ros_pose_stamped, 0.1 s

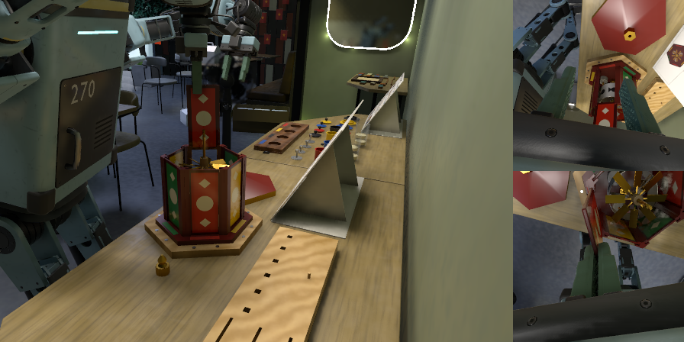R 319 47 328, 0 -1 -100, 23 -97 1, 3. L 357 353 320, -13 -40 -91, 95 -32 1, 50. Base. Camera 533 -796 468, -7 93 -37, 99 9 4
right_pose: {position: {x: 0.3189, y: 0.0466, z: 0.3277}, orientation: {x: 0.993, y: 0.116, z: 0.002, w: 0.005}}
right_gripper: {position: 0.0028}
left_pose: {position: {x: 0.3572, y: 0.3531, z: 0.3197}, orientation: {x: 0.795, y: 0.567, z: -0.173, w: 0.129}}
left_gripper: {position: 0.0504}
base: {forward: 0.0000, left: 0.0000, turn_left: 0.000}

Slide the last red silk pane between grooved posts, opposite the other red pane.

right_pose: {position: {x: 0.3189, y: 0.0466, z: 0.3017}, orientation: {x: 0.993, y: 0.116, z: 0.002, w: 0.005}}
right_gripper: {position: 0.0000}
base: {forward: 0.0001, left: 0.0000, turn_left: 0.000}
